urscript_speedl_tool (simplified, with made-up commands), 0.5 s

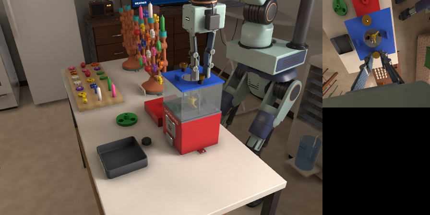R 106 304 718, 0 100 -1, 91 0 42, 24. Base. Camera 578, -1 51 86, 100 3 0

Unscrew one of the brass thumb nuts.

speedl(in_tool([0.002, 0.001, 0.000, 0.00, -0.01, -2.03]), a=5)
rq_move(233)
set_base([0.000, 0.000, 0.000])
